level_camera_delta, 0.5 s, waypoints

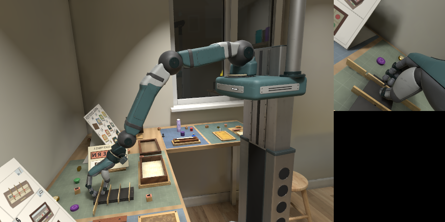R -297 473 716, -5 99 -16, -99 -7 -14, 16, tips 15 31 124, 24 62 126, 6 62 126. Base. Camera 503, -1 21 98, 100 5 0

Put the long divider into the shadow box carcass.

R500503499500500500487t500506500i500491500m500493500
